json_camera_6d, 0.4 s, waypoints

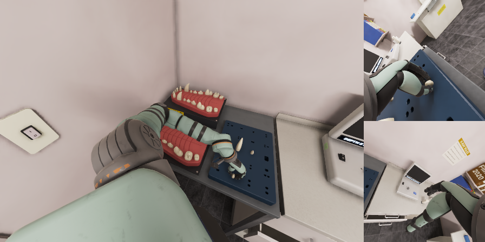R 462 -11 -13, 0 72 69, 85 -36 38, 81, tips 13 -10 103, 18 89 104, 3 90 105. L 244 254 595, 1 72 69, -90 -29 32, 11, tips 13 -27 105, 20 -51 106, 6 -51 106. Base. Head 58 44. Camera 608, 0 -72 -69
{"right": {"position": [0.462, -0.011, -0.013], "rotation": [-0.522, -0.588, 0.618, 0.853, -0.362, 0.376], "gripper": 0.081, "thumb": [0.013, -0.010, 0.103], "index": [0.018, 0.089, 0.104], "middle": [0.003, 0.090, 0.105]}, "left": {"position": [0.244, 0.254, 0.595], "rotation": [-0.433, 0.628, -0.646, -0.901, -0.294, 0.318], "gripper": 0.011, "thumb": [0.013, -0.027, 0.105], "index": [0.020, -0.051, 0.106], "middle": [0.006, -0.051, 0.106]}, "base": [0.000, 0.000, 0.000], "head": [1.021, 0.761]}

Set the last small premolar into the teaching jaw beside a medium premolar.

{"right": {"position": [0.462, -0.011, -0.013], "rotation": [-0.522, -0.588, 0.618, 0.853, -0.363, 0.376], "gripper": 0.081, "thumb": [0.013, -0.010, 0.103], "index": [0.018, 0.089, 0.104], "middle": [0.003, 0.090, 0.105]}, "left": {"position": [0.244, 0.254, 0.595], "rotation": [-0.432, 0.629, -0.646, -0.902, -0.294, 0.317], "gripper": 0.000, "thumb": [0.014, -0.036, 0.102], "index": [0.020, -0.047, 0.104], "middle": [0.005, -0.046, 0.104]}, "base": [0.000, 0.000, 0.000], "head": [1.020, 0.761]}
